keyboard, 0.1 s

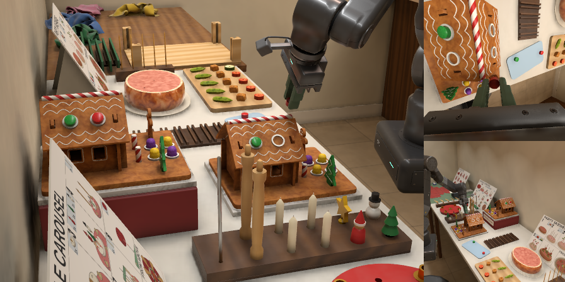R 166 390 1102, -10 89 44, -22 -45 86, 19. Base. Camera 580, 0 40 91, 100 0 0

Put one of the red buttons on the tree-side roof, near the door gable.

> a6 f7 s21 i3 j1 x2
